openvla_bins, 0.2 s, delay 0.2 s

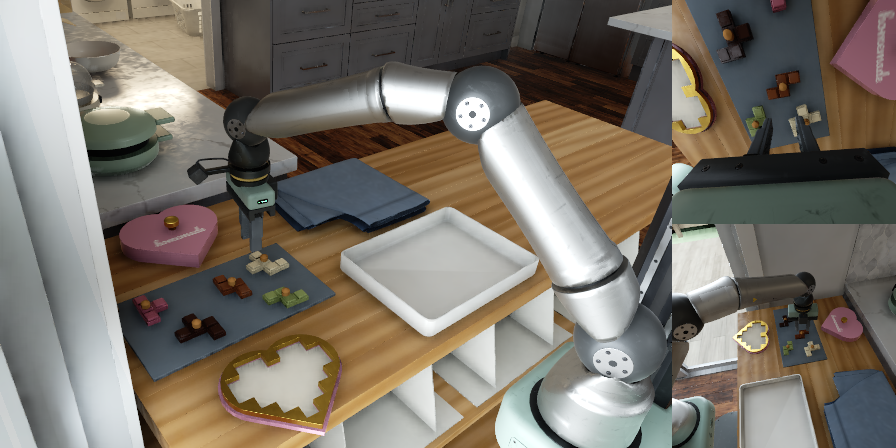R -152 25 1016, -6 84 54, -48 -50 72, 33. Base. Camera 695, 6 -84 -54

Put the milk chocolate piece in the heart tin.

121 139 134 128 128 129 75 128 128 128
